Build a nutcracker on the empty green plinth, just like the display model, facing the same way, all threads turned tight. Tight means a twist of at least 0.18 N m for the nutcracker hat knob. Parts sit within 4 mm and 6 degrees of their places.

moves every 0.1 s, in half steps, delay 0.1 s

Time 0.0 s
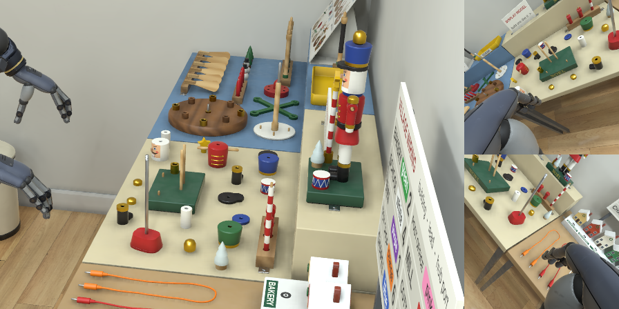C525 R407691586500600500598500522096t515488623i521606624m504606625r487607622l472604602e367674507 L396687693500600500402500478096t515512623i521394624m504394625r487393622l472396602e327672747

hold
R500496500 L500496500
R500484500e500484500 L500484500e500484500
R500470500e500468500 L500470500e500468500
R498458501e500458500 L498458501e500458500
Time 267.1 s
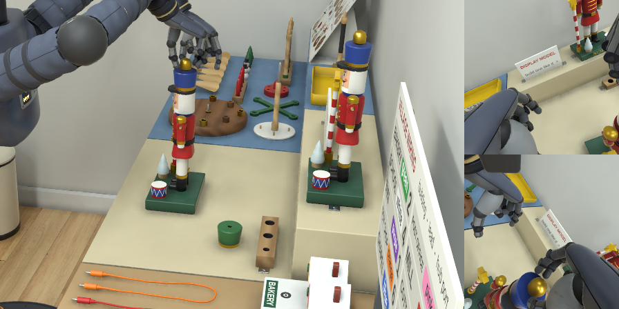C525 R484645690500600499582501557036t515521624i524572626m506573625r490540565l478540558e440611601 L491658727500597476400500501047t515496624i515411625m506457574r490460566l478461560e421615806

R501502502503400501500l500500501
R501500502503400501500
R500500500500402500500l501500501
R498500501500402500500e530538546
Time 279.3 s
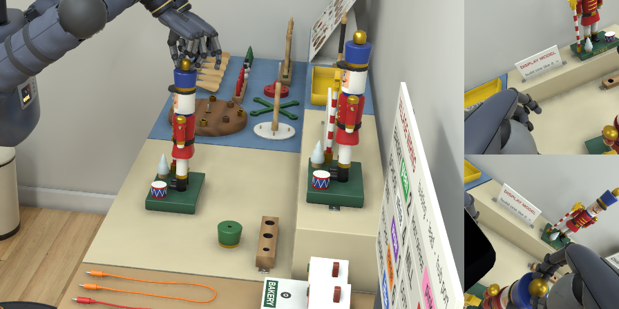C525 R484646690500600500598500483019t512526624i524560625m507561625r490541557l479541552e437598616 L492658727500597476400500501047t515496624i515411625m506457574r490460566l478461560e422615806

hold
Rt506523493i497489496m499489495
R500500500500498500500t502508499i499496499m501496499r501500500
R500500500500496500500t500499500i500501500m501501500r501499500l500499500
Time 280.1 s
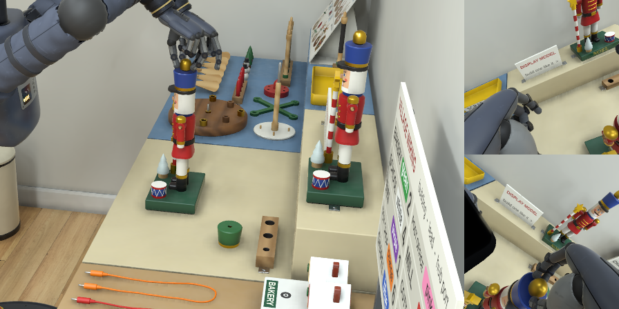C525 R484646690500600499600500491026t512523624i524563626m507564625r491541557l478540551e437600613 L492658727500597476400500501047t515496624i515411625m506457574r490460566l478461560e422615806

R500498500501452502500t502498500i500509500r499500505l501499505
R500498500502450499500t502500500r499500505e503522460
R500500500502450499500r500500503
R500500500500452500500t501501500r500501504l500500502
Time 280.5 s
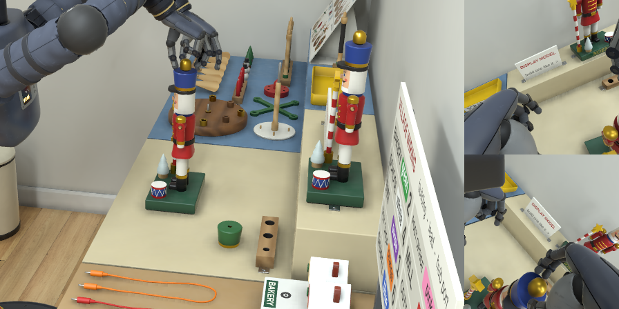C525 R484645690500600500596500527037t514520624i524572626m507572625r490540561l479539556e438605605 L492658727500597476400500501047t515496624i515411625m506457574r490460566l478461560e422614806

R500500500500452500500
R500500500500452500500t501505500i499494500m499495500r500500504l500500503
R500500500500462500500
R500500500500472500500t500505500i500493500m500495500
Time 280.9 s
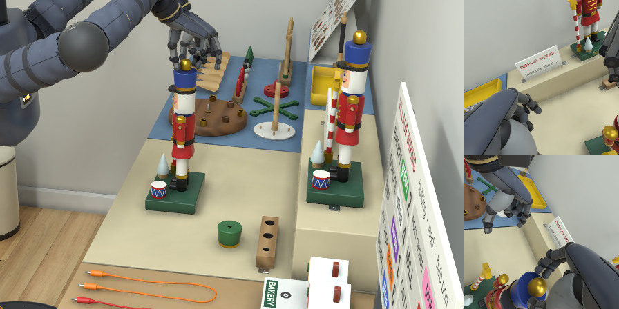C525 R484646690500600499580501559032t515523624i524570626m506570625r490541566l478539559e440612600 L492658727500597476400500501047t515496624i515411625m506457574r490460566l478461560e422614806

R498500501502484499500t500499500i500494500m500495500
Rt500499500i500494500m500495500
Ri500493500m500495500
Rm500495500
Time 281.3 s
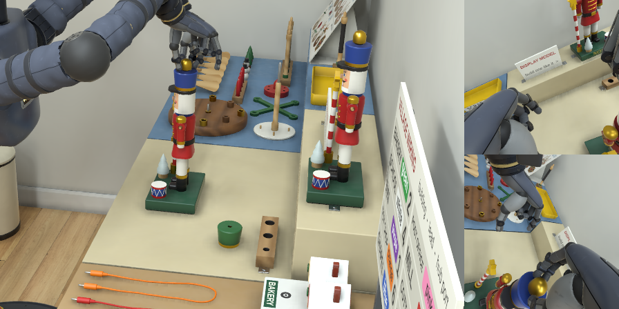C525 R484645691500600500574500567025t515523624i524562626m506564625r490540566l478539559e441614599 L492658727500597476400500501047t515496624i515411625m506457574r490460566l478461560e422614806

Ri500499499m500495500
Rm500494500
Rt500508499i499494499m500498499r500500499
R500500500500502500500t501519495i498488497m500494496r500500497l500500498
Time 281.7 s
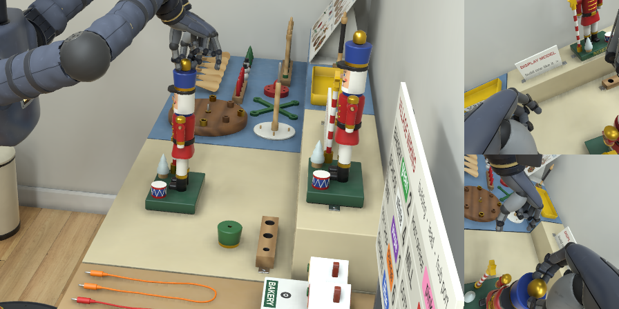C525 R484645691500600500574500567023t515522625i524561625m506559626r490540566l478539559e441614599 L492658727500597476400500501047t515496624i515411625m506457574r490460566l478461560e422614806

R500500500500510500500t502525493i498486496m499491495l501500497e495486504
R499500498498526501500t502523493m499491495r500500497
R499500498498554501500t502523493i497486495m499490495r500500497l501501498
R500500500500580500500t504523493m500490495r500500497l501500498
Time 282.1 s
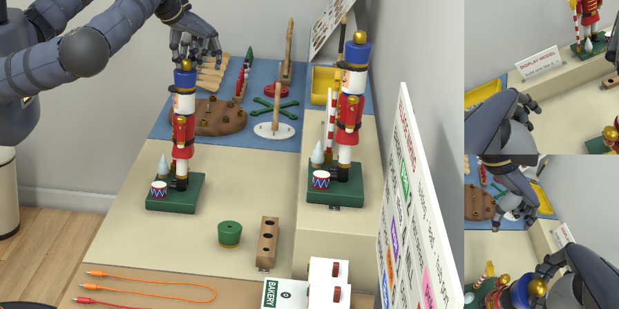C525 R484646690500600500584501555019t513525624i525559626m506559625r490540563l479539557e439609602 L492658727500597476400500501047t515496624i515411625m506457574r490460566l478461560e422614806

R500500500500590500500t507525493i496486495m500488495r500500497l500500498e486442560
R499500498500588500500t510528491i496485494m499487494r500500497l500500498
R499500498500566500500t511531489i496484493m499485493l500500498
R500500500500538500500t512531489r500501497l500501498
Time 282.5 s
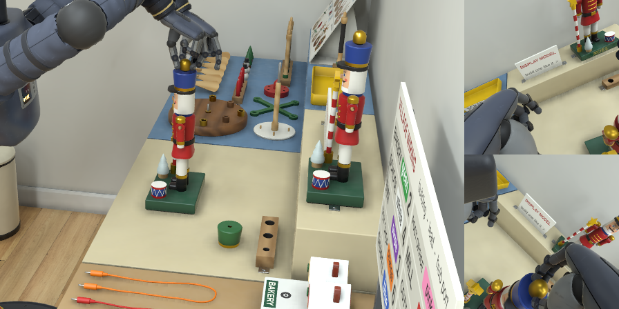C525 R484646690500600500600500495018t509525624i524557626m506560625r491540559l479540554e437599614 L492658727500597476400500501047t515496624i515411625m506457574r490460566l478461560e422614806

R501500497498518501500t514531489l500501498
hold
Rt516531489r499501499l500501499
hold
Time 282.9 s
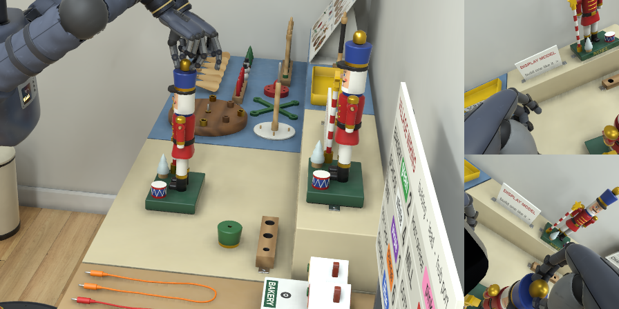C525 R485646690500600500599500483018t508526624i524557625m507560625r491541557l479541552e437599616 L492658727500597476400500501047t515496624i515411625m506457574r490460566l478461560e422614806

hold
Rt517531489r500502499
Rt509516496i498492497m499492497r500501500
Rt499500500i500499500m500499500r500499500
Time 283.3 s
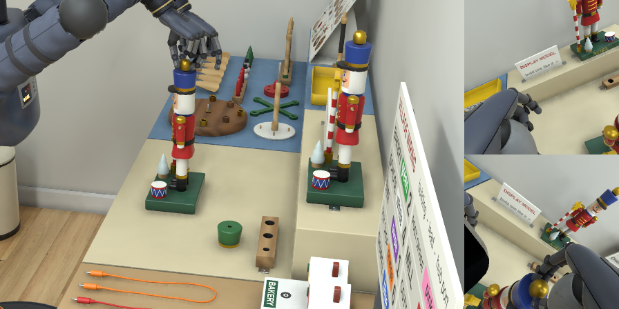C525 R485646690500600500599500483018t509525624i524557626m507560625r490543556l478542551e437599616 L492658727500597476400500501047t515496624i515411625m506457574r490460566l478461560e422614806

Rt499499500i500501500m500501500
Rt500498500i500503500m500503500
Rt501497500i500504500m500504500
Rt503494500i501513500m500509500r500500502l500499501
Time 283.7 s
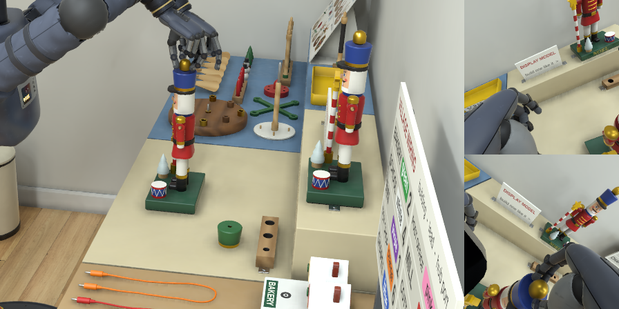C525 R485646690499600500599500483024t508523624i524560626m507562625r490541556l478542551e437599616 L492658727500597476400500501047t515496624i515411625m506457574r490460566l478461560e422614806

Rt504495500i500513499m500510500r500500504l500500503
Rt505500500i499510499m500507500r500499503l500499503
Ri499503500r500499506l501497504
Rt503503500l501498504
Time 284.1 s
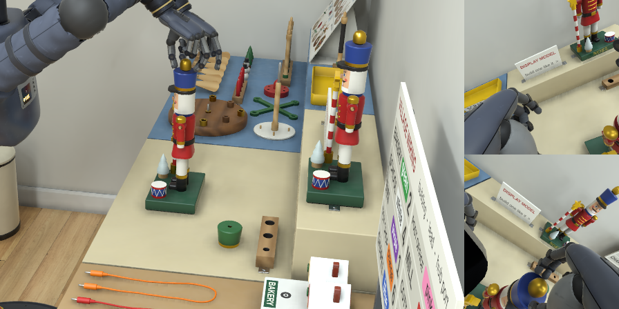C525 R484646690499600500598500483039t513519624i524573625m507572626r490540560l478541554e437598616 L492658727500597476400500501047t515496624i515411625m506457574r490460566l478461560e422614806

Rr500500504l501499503
Rr500500502
Rr500500502l500500502
hold
hold
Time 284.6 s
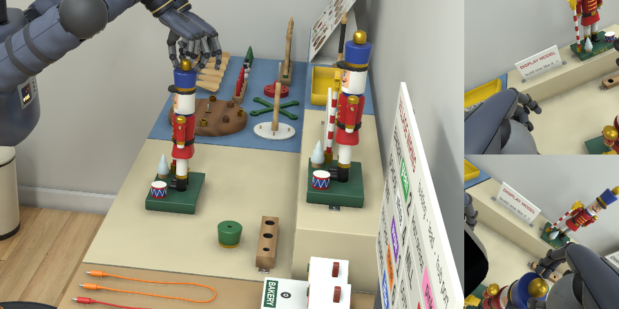C525 R484646690499600500599500483037t515521624i524573626m507572626r490540566l479539559e437598616 L492658727500597476400500501047t515496624i515411625m506457574r490460566l478461560e422614806

R498498501500494500500
R498498501502486499500
R499500498502472499500
R499500498500458500500e500516463
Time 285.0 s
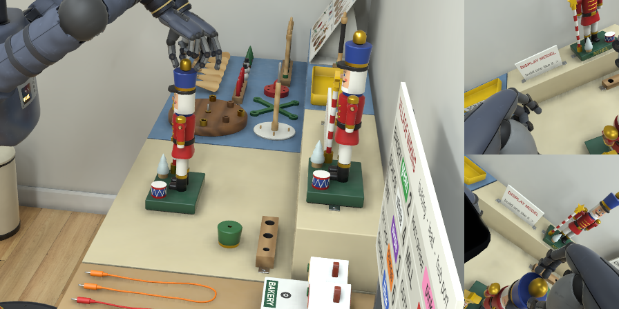C525 R484646690500600500600500494037t515521624i524573626m507572626r490540566l479539559e438600613 L492658727500597476400500501047t515496624i515411625m506457574r490460566l478461560e422614806

R500500500500452500500
R500500500500450500500
R500498500500450500500
R500500500502452499500
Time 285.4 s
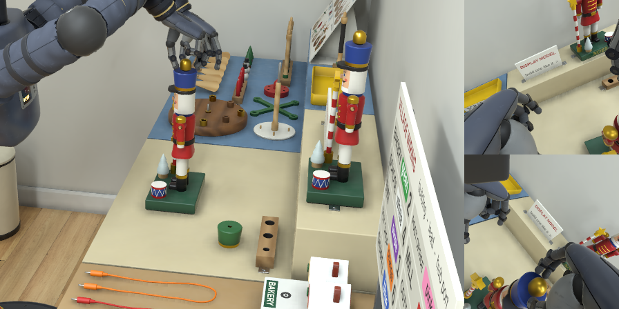C525 R484645690500600499595500532037t515521624i524573626m507572626r490540566l479539559e439606605 L492658727500597476400500501047t515496624i515411625m506457574r490460566l478461560e422614806

R500500500502452499500e505528472
R500500500500452500500t500503501i500495500m499495500
R500500500500460500500t500504501i500494500m499494500
R500500500501472502500t500504500i500494500m500494500
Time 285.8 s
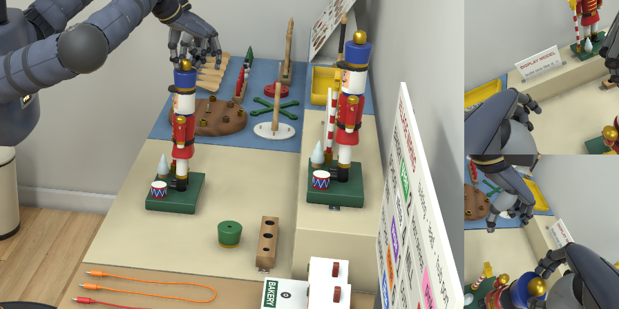C525 R484645690500600500578500562031t515523625i524569626m506569626r490540566l479539559e440612600 L492658727500597476400500501047t515496624i515411625m506457574r490460566l478461560e422614806

R500500500501486502500t500506500i500494500m500494500
R500500500500496500500t500506500i500494500m500494500
Rt500500499i500494500m500494500
Rt500506499i500496499m500497499
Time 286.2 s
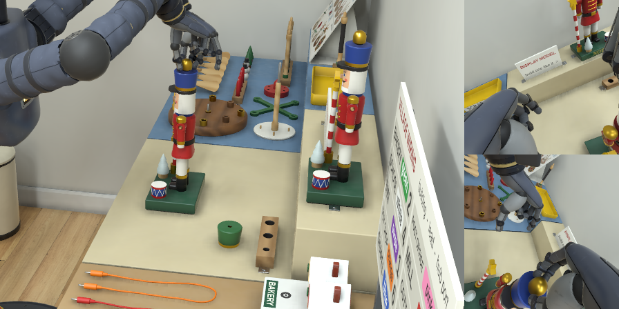C525 R484645690500600500574500567023t515525625i524563626m506563626r490540566l479539559e441614599 L492658727500597476400500501047t515496624i515411625m506457574r490460566l478461560e422614806

Rt502519494i499492497m500493496r500501498l500501498
Rt503530490i498489495m499490494r500500497l501500497
Rt503532488i497486495m499487494r500500497l501501497
R498498501500502500500i497485495r500500497l501501498
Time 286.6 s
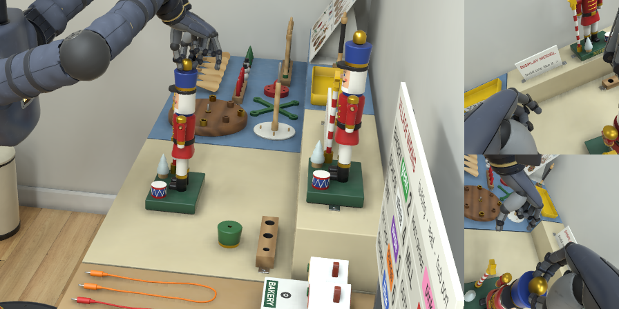C525 R484646690500600500574500567019t515528624i524562625m506562625r490540563l479539557e441614599 L492658727500597476400500501047t515496624i515411625m506457574r490460566l478461560e422614806

R498498501500510500500r500500497l501500498
R500500500500526500500i498484494m500486494r500500497l500500498
R500500500500554500500r500500497l500500498
R499500498500578500500e483442542
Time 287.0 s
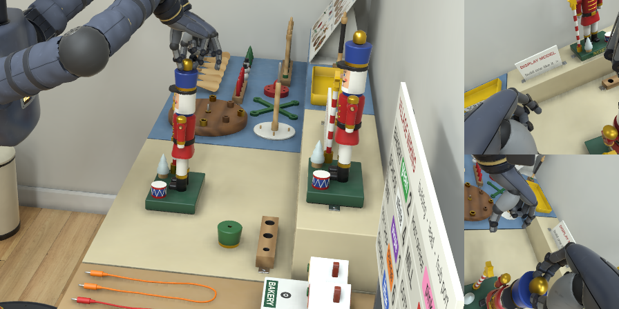C525 R484646690499600500587500549018t511529624i525561625m506563625r490540560l479540554e440610602 L492658727500597476400500501047t515496624i515411625m506457574r490460566l478461560e422614806

R500500500500590500500t508529489i497486495m499485493r500501497l500501498
R500498500497590499500t512529489i497488495
R501498497497566499500t516529489i497490496m499483492l500501498
R501498497500540500500t518529489r499501499
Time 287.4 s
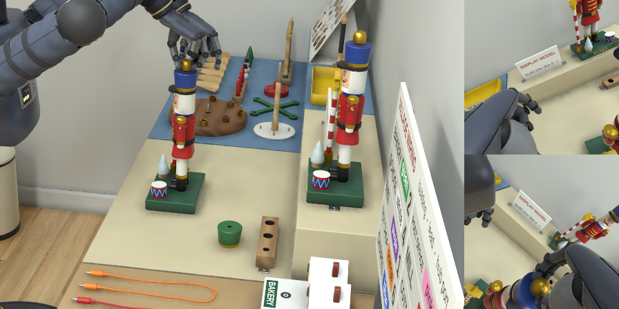C525 R484646690500600500600500491017t505529623i525558624m507564626r490541557l479541552e437599614 L492658727500597476400500501047t515496624i515411625m506457574r490460566l478461560e422614806

hold
R499498498500506500500t520530489i497490496r500501499l500501499
Rt521530489m497482492r500501499
Rt522530488
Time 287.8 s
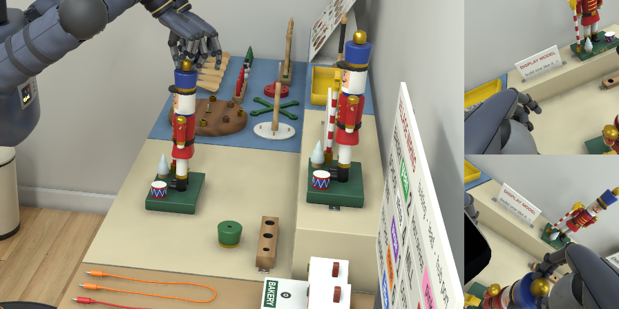C525 R484646690500600500599500483017t506529623i525558624m508564626r490542556l478542551e437599616 L492658727500597476400500501047t515496624i515411625m506457574r490460566l478461560e422614806

Rt516524493i497492497m498486494
Rt505508499i499497499m500495498
R499498498500500500500t499499500i500500499m501501500
Rt499498500i500502500m501502500
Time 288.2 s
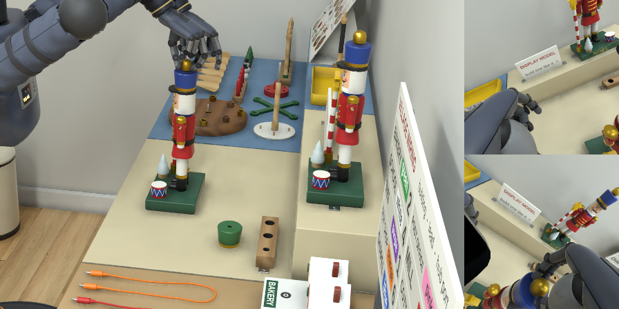C525 R484646690500600500599500484020t506527624i525559625m508564626r490542556l478542551e437599616 L492658727500597476400500501047t515496624i515411625m506457574r490460566l478461560e422614806

Rt500498499i500503500m501503500
R498500501t500497499i500504500m501504499
R499500498t505492500i501512500m500508499r500499504l500500503
R497496488t507494501i499511501m499507500l500499504
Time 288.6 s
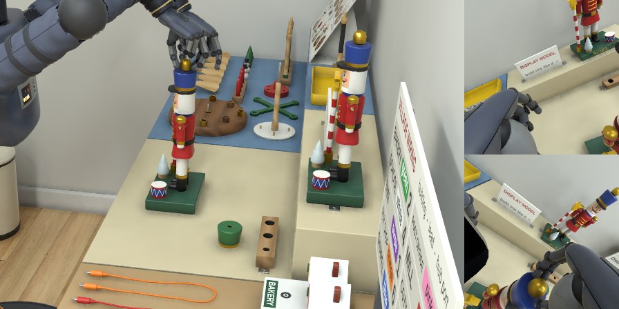C525 R484645690500600500599500484030t506523623i526566624m509569625r490542557l478542551e437599616 L492658727500597476400500501047t515496624i515411625m506457574r490460566l478461560e422614806

R495492474500502500500t507497501m498504500r500498507l501497506
R504486453t505500501r500500504l500499503e484496463
R517480438m499500500r500500504e482498453
R539476438r500500502l500500502
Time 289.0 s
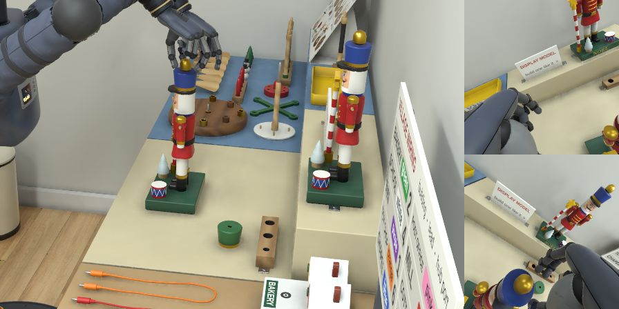C525 R486642681500600500598500483039t514520624i524573625m507573625r490541563l478540556e434598608 L492658727500597476400500501047t515496624i515411625m506457574r490460566l478461560e422614806

R559474445r500500502
R568474450t501500500r500500502
R568476454l501500501
R555480462500500500500
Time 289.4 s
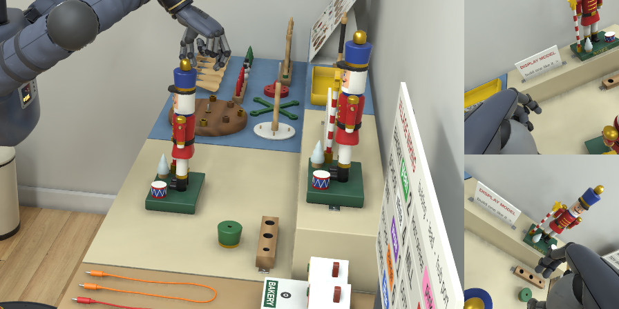C525 R500637669500600500599500483039t515520624i524573625m507573625r490541566l478540558e435601604 L492658727500597476400500501047t515496624i515411625m506457574r490460566l478461560e422614806

R540484470
R520492485l500499501
R505498496r500499500
hold
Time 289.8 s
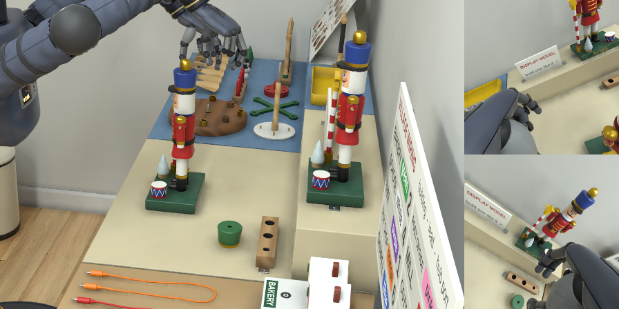C525 R505635665500600500599500483039t515520624i524573625m507573625r490541566l479539559e436603603 L492658727500597476400500501047t515496624i515411625m506457574r490460566l478461560e422614806

hold
R500500500
hold
hold
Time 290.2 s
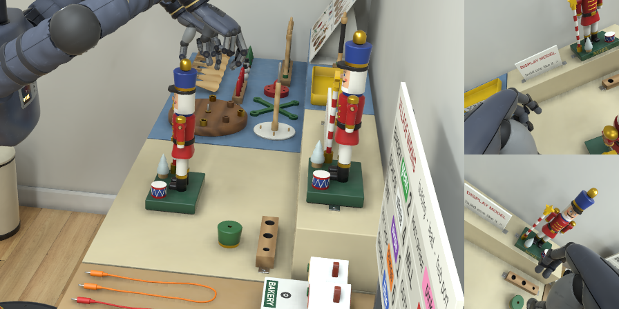C525 R505635665500600500599500483039t515520624i524573625m507573625r490540566l479539559e436602603 L492658727500597476400500501047t515496624i515411625m506457574r490460566l478461560e422614806

hold
hold
hold
hold
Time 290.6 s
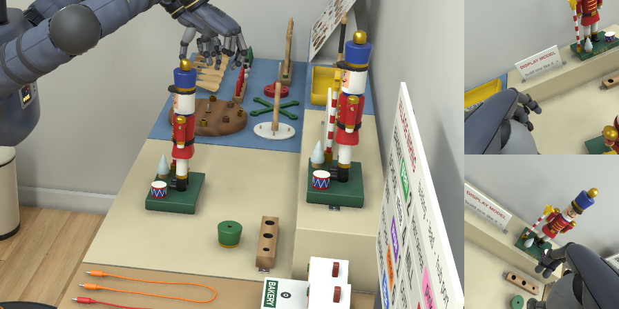C525 R505635665500600500599500483039t515520624i524573625m507573625r490540566l479539559e436602603 L492658727500597476400500501047t515496624i515411625m506457574r490460566l478461560e422614806

done
